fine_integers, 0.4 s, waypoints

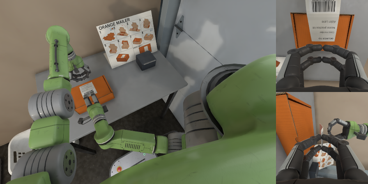R 495 42 964, 99 2 -16, 16 0 99, 0, tips 18 -8 146, 18 5 145, -18 5 144, -18 -9 148. L 628 45 969, -11 0 -99, -2 100 0, 0, tips 18 9 130, 18 -7 130, -18 -8 130, -18 8 130. Base. Camera 93 -32 1555, 45 -24 -86, -47 -88 0
49464,4237,96370,13182,13431,11401,0,1843,-759,14643,1842,531,14511,-1842,482,14401,-1842,-913,14843,62766,4468,96923,331,-30302,52,0,1796,916,13002,1842,-676,12992,-1842,-757,12982,-1842,770,12985,0,0,0

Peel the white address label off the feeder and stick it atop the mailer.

52831,4349,94955,13782,13659,10917,0,1830,-421,14511,1842,-149,14222,-1842,292,14352,-1842,-653,14739,62777,4475,96910,332,-30303,53,0,1842,-390,12020,1842,1259,11478,-1842,1118,11503,-1842,-1142,11522,9,-1,-1
